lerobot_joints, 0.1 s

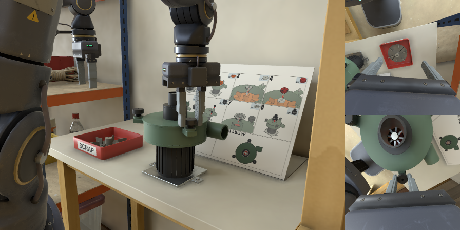R joints -38 20 -34 102 -10 63 129, 429 -197 161, 0 0 -100, 87 -49 0, 27. L joints -17 12 -6 99 -19 74 3, 417 205 211, 0 0 -100, 24 97 0, 110. Torso joints 453. Base. Camera -8 -564 304, 70 68 -23, 69 -72 0
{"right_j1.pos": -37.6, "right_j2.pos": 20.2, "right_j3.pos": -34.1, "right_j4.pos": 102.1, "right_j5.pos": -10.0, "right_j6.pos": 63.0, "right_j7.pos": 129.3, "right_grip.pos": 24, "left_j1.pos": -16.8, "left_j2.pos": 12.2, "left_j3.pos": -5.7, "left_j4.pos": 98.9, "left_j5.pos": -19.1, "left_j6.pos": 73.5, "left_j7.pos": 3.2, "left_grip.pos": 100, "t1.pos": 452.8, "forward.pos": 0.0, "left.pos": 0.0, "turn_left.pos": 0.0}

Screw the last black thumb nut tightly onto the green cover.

{"right_j1.pos": -40.1, "right_j2.pos": 20.7, "right_j3.pos": -37.2, "right_j4.pos": 102.0, "right_j5.pos": -8.6, "right_j6.pos": 63.0, "right_j7.pos": 144.1, "right_grip.pos": 38, "left_j1.pos": -16.8, "left_j2.pos": 12.2, "left_j3.pos": -5.7, "left_j4.pos": 98.9, "left_j5.pos": -19.1, "left_j6.pos": 73.5, "left_j7.pos": 3.2, "left_grip.pos": 100, "t1.pos": 452.8, "forward.pos": 0.0, "left.pos": -0.1, "turn_left.pos": 0.0}
